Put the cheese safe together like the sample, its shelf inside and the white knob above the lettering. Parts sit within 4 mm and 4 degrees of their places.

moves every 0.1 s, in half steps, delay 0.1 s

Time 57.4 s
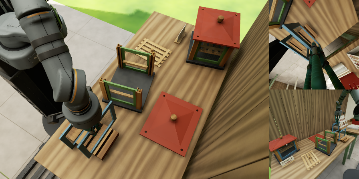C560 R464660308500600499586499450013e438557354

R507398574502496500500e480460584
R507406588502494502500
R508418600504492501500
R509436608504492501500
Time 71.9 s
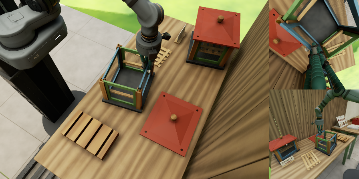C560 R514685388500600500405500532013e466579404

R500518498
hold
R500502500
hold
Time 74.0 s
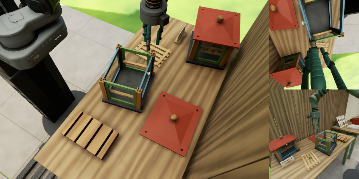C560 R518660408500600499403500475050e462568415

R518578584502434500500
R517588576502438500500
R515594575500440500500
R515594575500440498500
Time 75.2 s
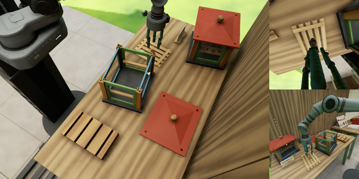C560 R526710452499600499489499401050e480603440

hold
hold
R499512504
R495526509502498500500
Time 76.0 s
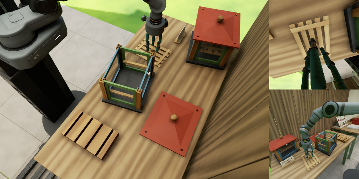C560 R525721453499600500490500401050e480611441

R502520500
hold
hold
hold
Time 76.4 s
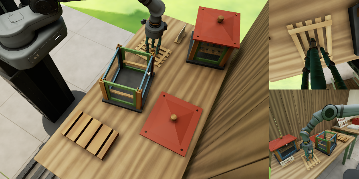C560 R526723453500600500490500401050e480613441

R500500500500500500460
R498500500500500500460
R500500500500500500460
R500500500500500500460
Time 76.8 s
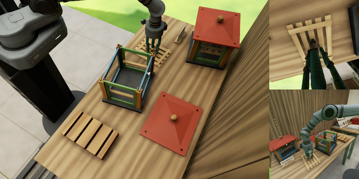C560 R526723453500600500490500401035e480613441

R500500500500500500465
hold
hold
hold
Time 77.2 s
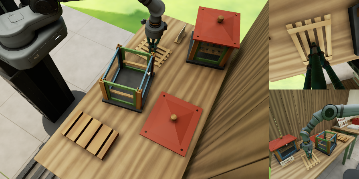C560 R526723453500600500490500401015e480613441

hold
hold
R500498500
R500488500
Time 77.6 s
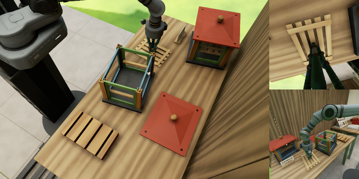C560 R526723453500600500490500401015e480613441

R500472500
R500440500
R500408500
R498386498
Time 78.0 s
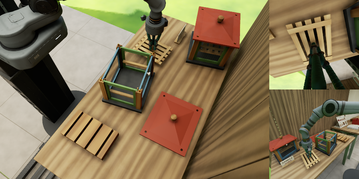C560 R526711453501600500490501401015e479603441

R498378498
R498376498
R497378494498504502500
R488384475500514502500e469434482
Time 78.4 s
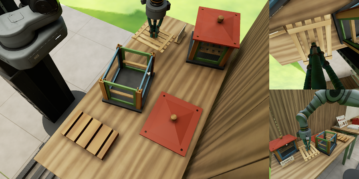C560 R526685453501600500489500401015e473585439

R475394455500524502500
R459416429500540502500
R450444408498552502500
R446472395498558502500
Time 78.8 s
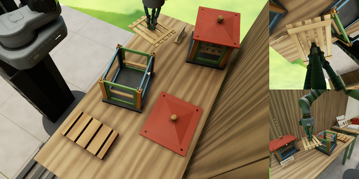C560 R518667439501600500462501407015e463570432

R442492391498562502500
R442500389498562502500
R442500391500562502500
R442500389500564502500
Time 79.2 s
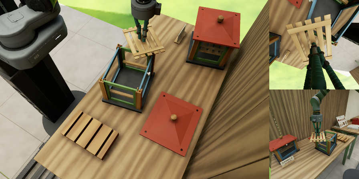C560 R506666416501600500425501433014e454562421

R442502389498562502500e467488454
R445506397498558502500
R450512408498552502500
R466520434498538502500
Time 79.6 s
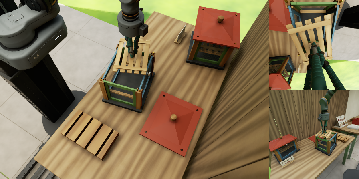C560 R494667394501600500404501471014e448560411

R482526462498520502500
R492518487498508500500
R498506498
hold
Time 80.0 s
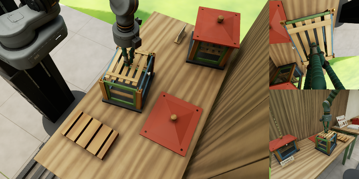C560 R492671389500600499402500481014e449561408

hold
R500512500
R500522502500500502500
R500524502
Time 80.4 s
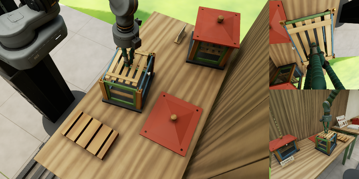C560 R492673389500600500402500481014e450562407

R502520500
R500520500
R498526500
R498540500
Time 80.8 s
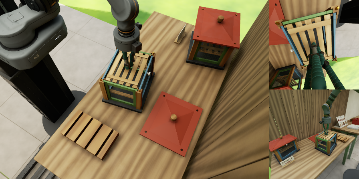C560 R492678389500600500402499481014e452564406

R500556500
R502564500
R500566500
R500556498
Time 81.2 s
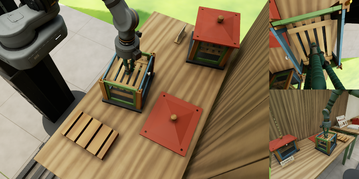C560 R492692389499600500402499480014e458572404

R500542498
R500526500
R498514500
R500506500
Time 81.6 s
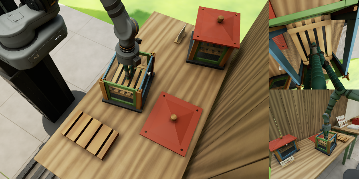C560 R492699389500600500402500481014e461576403

hold
hold
R500498500500500500540
R500498500500500500540
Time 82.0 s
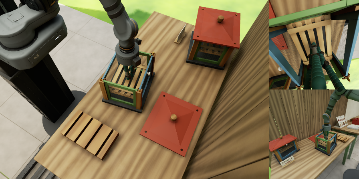C560 R492699389500600500402500480017e461576402

R498498500500500500540
R500496500500500500539
R500486500
R502470500
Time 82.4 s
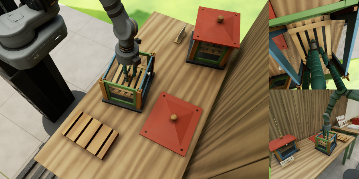C560 R492697389500600500402500481049e460575403

R504436497
R511406490
R534396469500502498500
R557408447499504496500
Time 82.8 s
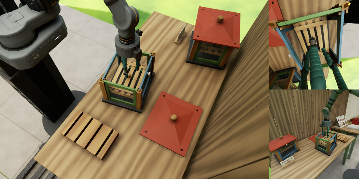C560 R495680386501600499402501481062e455566404

R577440428499506494500
R591470416499508492500e541526448
R596494409499510492500e552546440
R594512412499510490500e557556435
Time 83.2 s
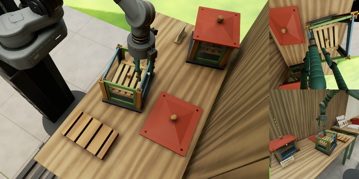C560 R513671369505600498401505487062e462570394

R589540416499508490500e557568435
R582566424499506490500
R577584428499506490500
R573590433497506490500
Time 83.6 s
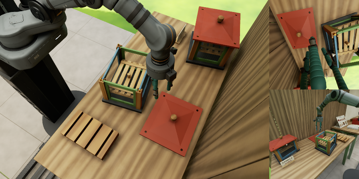C560 R528681355509600497401509491062e472581383

R570594435497506490500
R566590440497506490500
R552568452497504490500
R534542471499502492500
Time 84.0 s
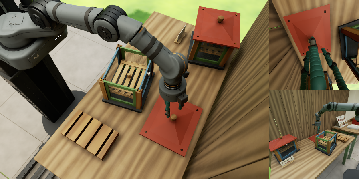C560 R543701341514599495401513496062e483607369

R516518488499502494500
hold
hold
hold
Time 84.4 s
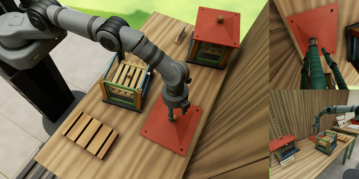C560 R545703339516599494401516497062e483610367

R504512499
R508526497500498498500
R506544497
R504554499
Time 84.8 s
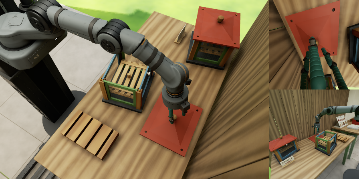C560 R546709339517598494401516496062e484615366

R502552500
R502540500
R502520498
hold
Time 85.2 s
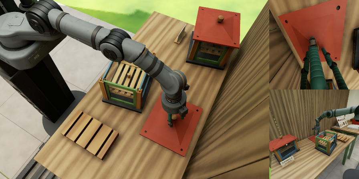C560 R546717339517598494401516496062e484622365

hold
hold
R500500500500500500460
R500500500500500500460
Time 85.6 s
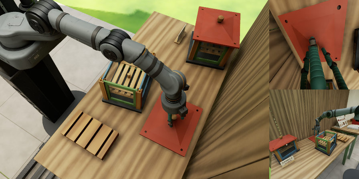C560 R546717339517598494402517496060e484622365

R500500500500500500460
R500500500500500500460
R500500500500500500460
R500500500500500500463
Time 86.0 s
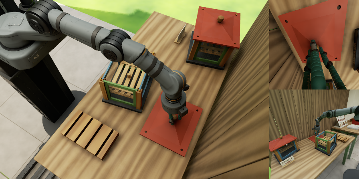C560 R546717339517598494401517496031e484622366

R500500498
hold
R500498500
R500490500
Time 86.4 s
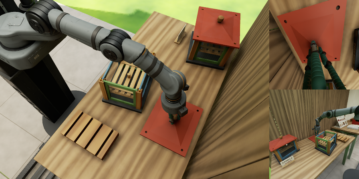C560 R546717339517598494401516496029e484622366

R500474500
R502440500
R500408502
R498388500
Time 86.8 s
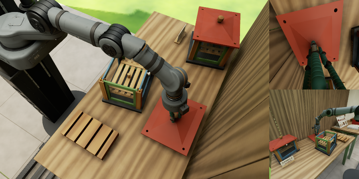C560 R546706339517598494402517496028e484613367

R498384502e490430512
R500384500e487434508
R498386502e487434506
R493386507
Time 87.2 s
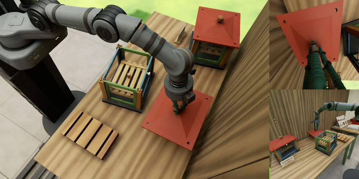C560 R546682339517598494402517496028e481598368

R482392517
R463406536500496500500
R443426555500494502500
R427454569501494504500
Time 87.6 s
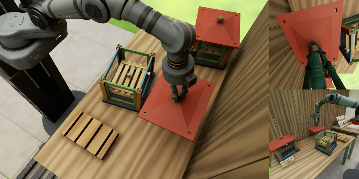C560 R539663345517598495402517493028e474580376

R420480576501494506500
R416494577501494506500
R416498579501492506500
R414498579501492506500
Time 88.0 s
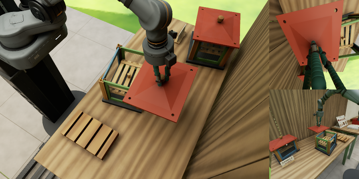C560 R522660362516599496402515489028e461566390

R414498579501492508500
R416500577501494508500
R418500576503494506500
R420498574503494506500e443474555
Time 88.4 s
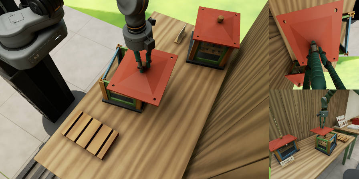C560 R504661378513599497402512483028e449557403

R425498567501494506500
R447504550501494504500
R472510528
R489508508
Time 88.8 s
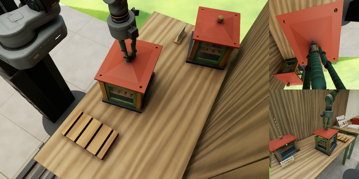C560 R492662389511599498403510480028e441554411

R498502500500500502500
hold
hold
R496508503496496503500
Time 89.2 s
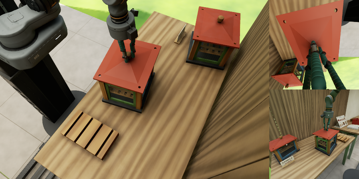C560 R492662389510599498402509480028e441554410

R494516503495494507500
R496516503
R500510500
R498510498
